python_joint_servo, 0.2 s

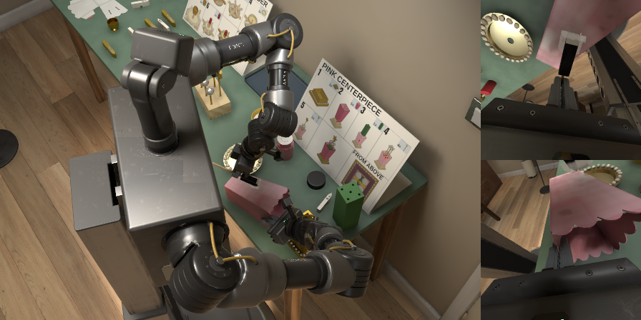R joints 57 -1 -129 71 -9 23 -139, 280 124 46, -48 67 -56, 82 58 0, 2. L joints 76 27 -124 130 -69 -13 -19, 223 244 156, -36 12 -92, -48 -87 7, 3. Torso joints 925. Base. Camera 91 -679 1565, 9 56 -82, 97 -24 -6
right.servo_j([0.996, -0.017, -2.257, 1.245, -0.150, 0.404, -2.418])
right.gripper.move(0.002)
left.servo_j([1.328, 0.470, -2.163, 2.272, -1.204, -0.219, -0.329])
left.gripper.move(0.003)
torso.move(0.925)
base.move(0.000, 0.000, 0.000)

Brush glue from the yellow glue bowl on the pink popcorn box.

right.servo_j([0.996, -0.018, -2.257, 1.242, -0.152, 0.407, -2.417])
right.gripper.move(0.000)
left.servo_j([1.255, 0.544, -2.202, 2.339, -1.213, -0.346, -0.331])
left.gripper.move(0.000)
